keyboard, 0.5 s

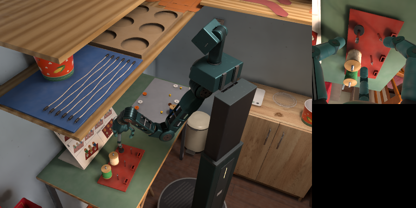R -184 1208 1066, -1 100 -1, 80 0 -60, 80, tips 0 -48 153, 42 24 152, -42 24 152. Base. Camera 2223, 1 66 75, 100 -1 0

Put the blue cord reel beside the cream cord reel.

> d63 f6 w96 e8
